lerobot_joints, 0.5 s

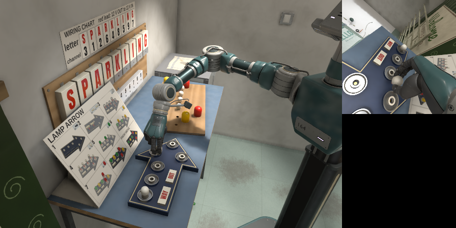R joints 92 71 -102 97 108 -47 -32, 541 -284 90, 0 0 -100, 66 75 0, 19, tips 15 29 124, 24 63 125, 6 64 125, -10 42 56, -22 41 51. Torso joints 701. Base. Camera 840 417 758, -37 -75 -55, -90 43 3
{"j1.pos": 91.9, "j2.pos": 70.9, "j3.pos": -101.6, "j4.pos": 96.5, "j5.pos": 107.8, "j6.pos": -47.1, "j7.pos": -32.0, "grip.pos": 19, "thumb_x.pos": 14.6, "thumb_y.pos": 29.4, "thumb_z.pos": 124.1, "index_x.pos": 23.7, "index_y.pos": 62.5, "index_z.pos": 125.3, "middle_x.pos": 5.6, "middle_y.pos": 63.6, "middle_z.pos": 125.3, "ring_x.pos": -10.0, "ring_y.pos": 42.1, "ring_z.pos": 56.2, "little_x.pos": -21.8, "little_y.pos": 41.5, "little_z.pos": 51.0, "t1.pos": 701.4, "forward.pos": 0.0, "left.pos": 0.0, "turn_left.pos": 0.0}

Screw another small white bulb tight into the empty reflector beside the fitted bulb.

{"j1.pos": 91.4, "j2.pos": 51.7, "j3.pos": -102.9, "j4.pos": 79.4, "j5.pos": 120.5, "j6.pos": -50.7, "j7.pos": -49.9, "grip.pos": 4, "thumb_x.pos": 16.3, "thumb_y.pos": 50.4, "thumb_z.pos": 117.1, "index_x.pos": 21.8, "index_y.pos": 50.9, "index_z.pos": 121.4, "middle_x.pos": 5.8, "middle_y.pos": 53.6, "middle_z.pos": 120.6, "ring_x.pos": -10.4, "ring_y.pos": 41.5, "ring_z.pos": 56.8, "little_x.pos": -21.4, "little_y.pos": 41.5, "little_z.pos": 50.9, "t1.pos": 699.0, "forward.pos": 0.0, "left.pos": 0.0, "turn_left.pos": 0.0}
